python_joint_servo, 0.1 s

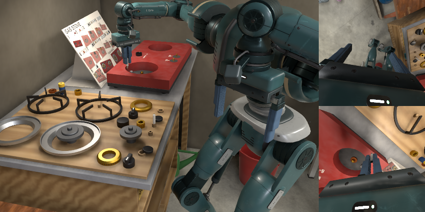R joints 91 109 -84 121 -87 96 -87, 265 -481 147, 0 0 -100, 98 18 0, 8. L joints 119 70 -89 126 -64 106 -107, 315 272 270, 0 0 -100, 22 -98 0, 110. Torso joints 347. Base. Camera 699 643 586, -41 -78 -48, -89 46 0
right.servo_j([1.590, 1.898, -1.472, 2.120, -1.511, 1.672, -1.522])
right.gripper.move(0.008)
left.servo_j([2.077, 1.216, -1.545, 2.208, -1.117, 1.855, -1.863])
left.gripper.move(0.110)
torso.move(0.347)
base.move(0.000, 0.000, 0.000)

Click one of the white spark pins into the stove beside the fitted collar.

right.servo_j([1.610, 1.992, -1.495, 2.030, -1.538, 1.683, -1.725])
right.gripper.move(0.000)
left.servo_j([2.073, 1.219, -1.548, 2.212, -1.122, 1.851, -1.863])
torso.move(0.349)
